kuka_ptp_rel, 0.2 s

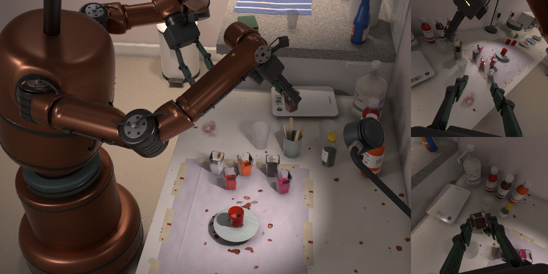R joints 99 46 -41 66 -107 84 -7, 848 -83 199, 50 28 -82, 66 -74 16, 38. L joints 89 50 -32 119 -107 85 35, 583 -34 205, 50 -55 -67, -74 -67 0, 64. Torso joints 157. Camera 835 -1296 1073, -15 74 -65, 99 16 -4

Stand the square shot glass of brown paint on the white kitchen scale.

R: PTP_REL {A1 3.18, A2 -5.60, A3 -1.42, A4 -5.50, A5 -2.67, A6 -0.51, A7 8.73}
R: GRIP(30.2)
L: PTP_REL {A1 -4.23, A2 6.57, A3 5.41, A4 3.40, A5 4.80, A6 -0.61, A7 -2.00}
